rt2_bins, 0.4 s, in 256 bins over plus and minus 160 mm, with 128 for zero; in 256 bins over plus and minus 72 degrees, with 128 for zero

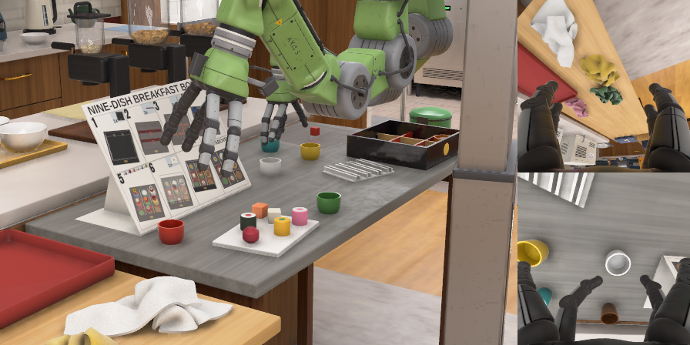R 421 -356 99, 0 3 -100, 15 99 2, 126, tips 18 -103 129, 18 104 128, -18 66 147, -18 -9 146. L 255 634 322, 27 26 -93, -69 72 0, 126, tips 18 74 147, 18 -74 147, -18 -74 147, -18 74 147. Base. Camera -207 1739 642, 30 -91 -28, -95 -31 0

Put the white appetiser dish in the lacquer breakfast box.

0 129 130 115 128 128 129 0 128 130 130 128 128 128 128 128 128 128 128 128 128 128 128 128 128 128 0 128 128 128 128 128 128 128 128 128 128 128 128 128 128 128
